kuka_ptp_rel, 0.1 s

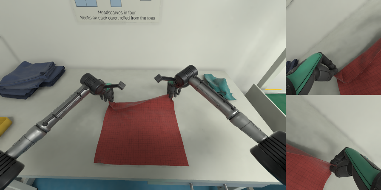R joints 51 26 -45 81 28 -71 35, 624 -146 846, -4 0 -100, 100 2 -4, 0, tips 15 43 124, 22 53 126, 3 50 126, -13 47 122, -27 48 109. L joints 43 30 -41 90 23 -71 37, 601 168 838, 0 0 -100, -100 -1 0, 0, tips 15 -48 123, 22 -51 126, 8 -52 128, -12 -47 122, -28 -49 110. Torso joints 266. Base. Head 0 38. Camera 131 0 1324, 72 0 -69, 0 -100 0

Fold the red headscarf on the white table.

R: PTP_REL {A1 1.15, A2 -1.76, A3 -0.21, A4 -4.31, A5 0.41, A6 1.37, A7 -1.43}
L: PTP_REL {A1 0.85, A2 -1.23, A3 -0.24, A4 -3.18, A5 -0.10, A6 1.62, A7 -0.87}
